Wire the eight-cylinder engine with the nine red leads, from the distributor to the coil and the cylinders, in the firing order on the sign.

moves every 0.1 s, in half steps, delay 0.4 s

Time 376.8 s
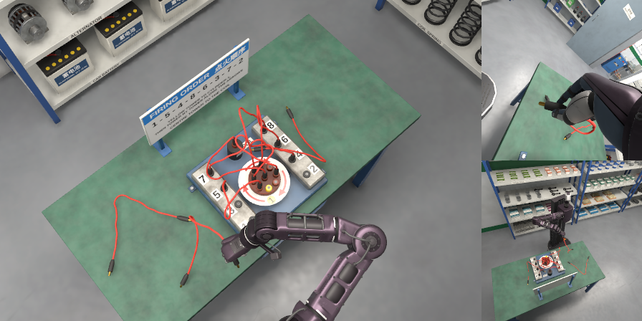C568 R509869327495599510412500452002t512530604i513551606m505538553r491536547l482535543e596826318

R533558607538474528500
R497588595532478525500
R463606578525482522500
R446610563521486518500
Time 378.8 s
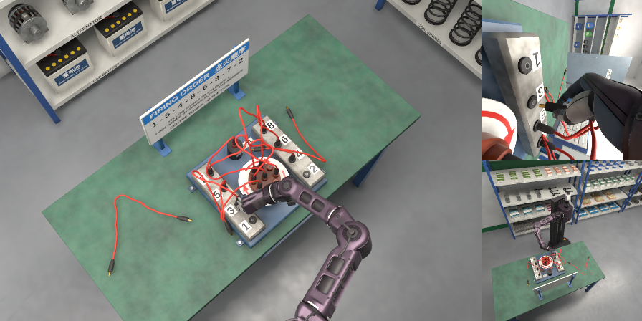C568 R508906378442567546437500422002t510530604i513551606m505538553r491536547l482535543e585848331

hold
hold
hold
hold
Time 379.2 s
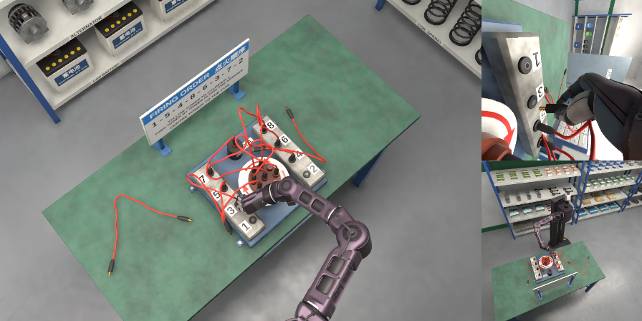C568 R508905378442567546437500422001t508531604i514551606m505538553r491536547l482535543e585848331

Rt510529486
hold
hold
hold
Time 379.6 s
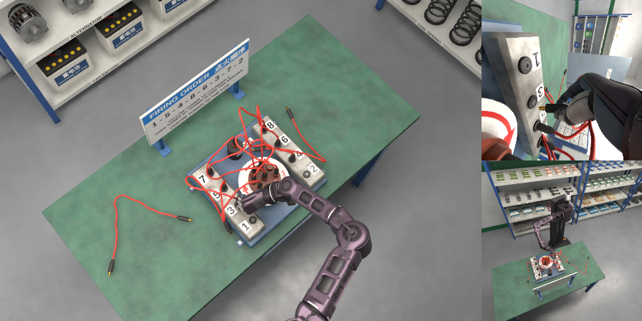C568 R508905378442567546437500422001t508531604i514551606m505538553r491536547l482535543e585848331

hold
hold
hold
hold
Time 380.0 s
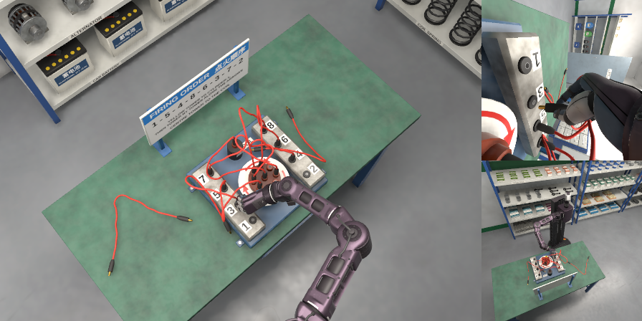C568 R508905378442567546437500422001t510530604i514551606m505538553r491536547l482535543e585848331

hold
hold
hold
hold
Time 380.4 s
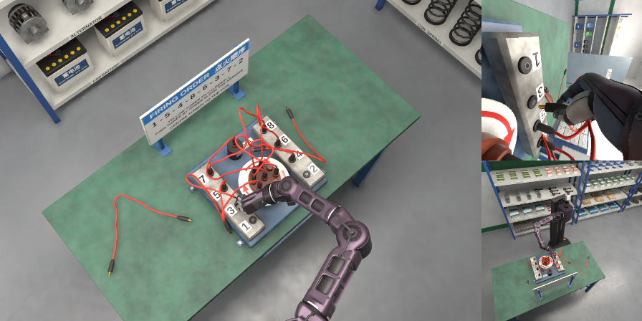C568 R508905378442567546437500422002t510530604i514551606m505538553r491536547l482535543e585848331

hold
Rt509530485
hold
hold
hold
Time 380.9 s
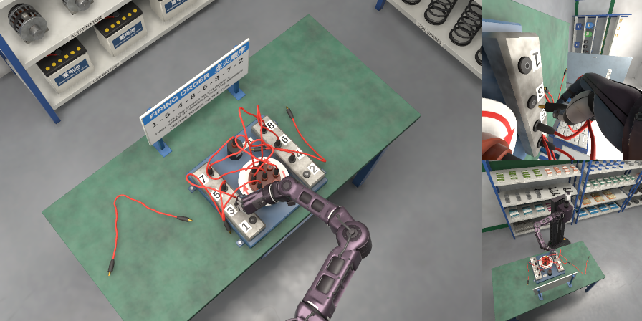C568 R508905378442567546437500422002t510530604i514551606m505538553r491536547l482535543e585848331

hold
hold
hold
hold
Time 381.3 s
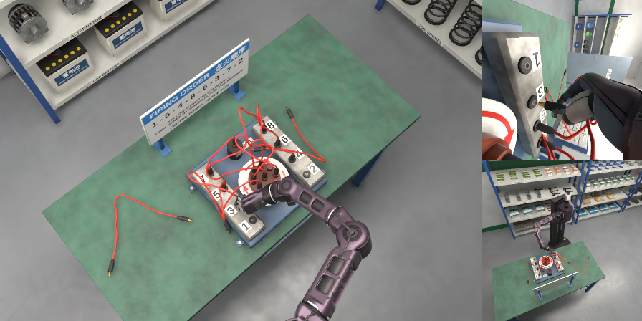C568 R508905378442567546437500422002t514530605i513551606m505538553r491536547l482535543e585848331

Rt503530485
hold
hold
Rt502530485
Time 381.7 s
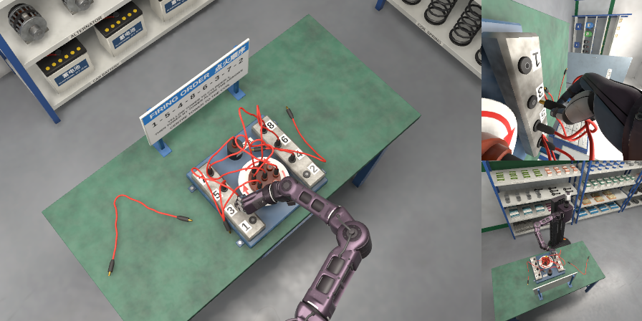C568 R508905378442567546437500422002t515530605i513551605m505538553r491536547l482535543e585848331

hold
hold
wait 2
Rt502529485
hold
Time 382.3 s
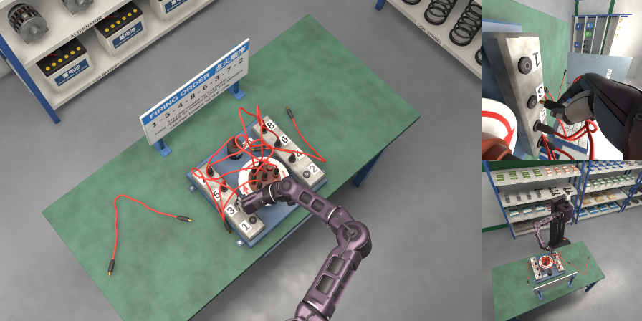C568 R508905378442567546437500422002t515530605i513551606m505538553r491536547l482535543e585848331

hold
hold
Rt501529486
hold
hold
